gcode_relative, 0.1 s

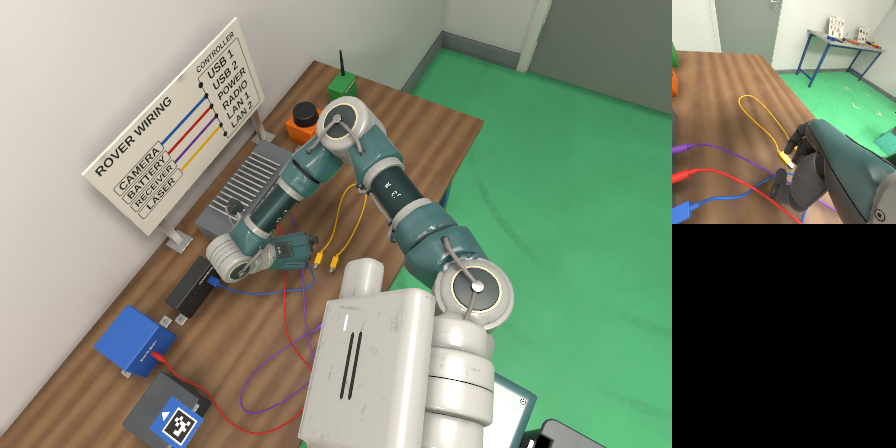R 451 -214 900, 24 -25 -94, -74 -67 -1, 13, tips 17 27 107, 17 66 108, 7 44 74, -10 41 66, -22 39 59. Base. Camera 66 55 1804, 32 -35 -88, -85 -52 -11

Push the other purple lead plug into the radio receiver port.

G91 G1 X-13.4 Y14.9 Z-4.1 A0.1 B0.0 C-6.5 S12.9
